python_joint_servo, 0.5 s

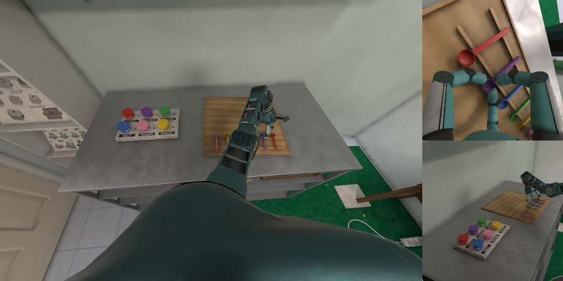R joints 35 54 48 -33 -92 -156, 449 -366 19, -46 10 -88, -26 94 24, 22, tips 0 -21 136, 15 8 134, -18 10 136. Torso joints 575. Base. Camera 98 -15 639, 53 -11 -84, -21 -98 0
arm.servo_j([0.614, 0.942, 0.838, -0.569, -1.597, -2.726])
arm.gripper.move(0.022)
arm.move_thumb(0.000, -0.021, 0.136)
arm.move_index(0.015, 0.008, 0.134)
arm.move_middle(-0.018, 0.010, 0.136)
torso.move(0.575)
base.move(0.000, 0.000, 0.000)

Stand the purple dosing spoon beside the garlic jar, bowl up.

arm.servo_j([0.598, 0.948, 0.929, -0.580, -1.682, -2.723])
arm.gripper.move(0.006)
arm.move_thumb(0.000, -0.017, 0.135)
arm.move_index(0.014, 0.007, 0.134)
arm.move_middle(-0.014, 0.007, 0.133)
